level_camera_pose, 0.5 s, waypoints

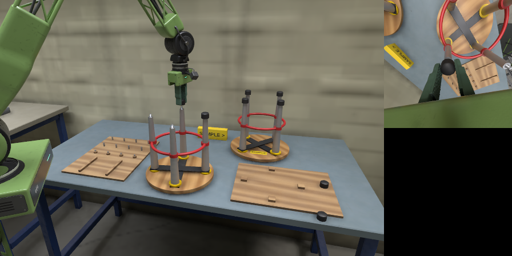R -50 316 1056, 0 100 0, -52 0 -85, 29. Base. Camera 584, -1 37 93, 100 2 0
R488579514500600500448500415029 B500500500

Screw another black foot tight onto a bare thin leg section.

R488583514500600500448500415001
